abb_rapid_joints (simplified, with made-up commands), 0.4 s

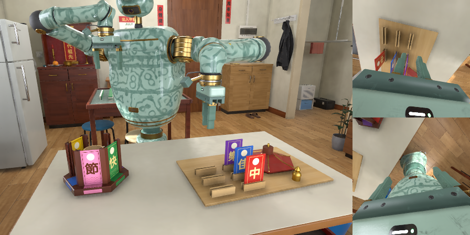R joints 119 15 -78 123 -101 114 -107, 285 -18 336, 0 0 -100, 0 -100 0, 110. L joints 110 89 -104 112 123 -105 8, 388 466 181, 1 -1 -100, -74 -67 0, 28. Torso joints 304. Base. Camera 1059 694 403, -86 -43 -28, -45 89 0
T_ROB_R: MoveAbsJ [119.2,15.2,-78.3,122.9,-101.4,113.6,-107.0], v10, fine, tool0;
T_ROB_R: g_MoveTo 110.0;
T_ROB_L: MoveAbsJ [110.3,88.7,-104.3,111.7,122.7,-104.9,8.2], v10, fine, tool0;
T_ROB_L: g_MoveTo 28.0;
Set_torso [303.5];
Set_base [0.0,0.0,0.0];

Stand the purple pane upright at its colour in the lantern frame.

T_ROB_R: MoveAbsJ [119.5,15.2,-78.4,122.8,-101.1,113.4,-107.0], v10, fine, tool0;
T_ROB_L: MoveAbsJ [111.9,100.4,-109.0,110.6,118.2,-102.5,-4.0], v300, fine, tool0;
